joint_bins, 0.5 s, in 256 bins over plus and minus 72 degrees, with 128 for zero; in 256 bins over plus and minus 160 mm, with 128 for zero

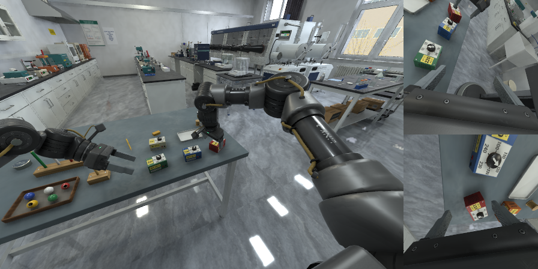R joints 109 21 -111 83 -83 -2 -148, 646 -265 949, 28 -25 -93, 87 48 13, 92. L joints 84 39 -69 94 -62 33 -96, 543 103 1011, -12 -82 -56, -93 -11 36, 110. Torso joints 656. Head -19 34. Camera 134 -28 1371, 78 -27 -56, -32 -95 0

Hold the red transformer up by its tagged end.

133 113 108 120 133 134 119 213 128 128 128 128 128 128 128 255 128 128 128
